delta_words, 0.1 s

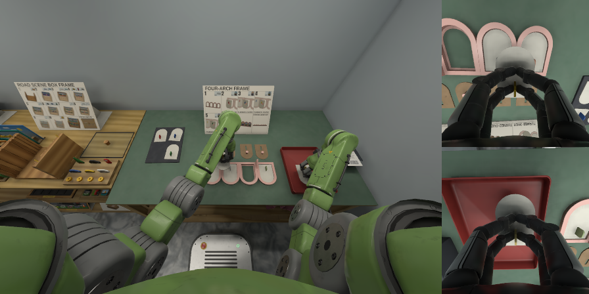R 432 674 323, 0 100 0, -100 0 0, 0, tips 18 -5 146, 18 8 146, -18 8 146, -18 -8 146. L 10 650 394, -9 100 -5, -100 -9 -2, 0, tips 18 7 146, 18 -6 146, -18 -9 146, -18 8 146. Base. Head 0 54. Camera 757, 0 81 58, 100 0 0

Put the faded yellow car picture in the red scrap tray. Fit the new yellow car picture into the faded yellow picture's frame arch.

R right 0 tipaway 0t500502499i500496498m500495498r500506498 L right 71 down 1 near 18 tipnear 1 cw 1 tipleft 1t500498499i500503499m500505498r500495498 B500500500
